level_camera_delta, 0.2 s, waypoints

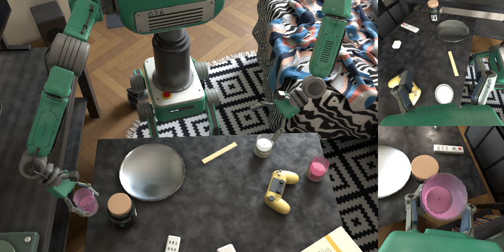R -324 1157 511, 64 72 -28, -40 0 -92, 61. L 251 1109 785, -76 56 -33, -47 -13 87, 116. Base. Camera 1316, 0 82 58, 100 0 0

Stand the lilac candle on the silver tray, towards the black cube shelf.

R514450509500499500490 L500500500 B500500500
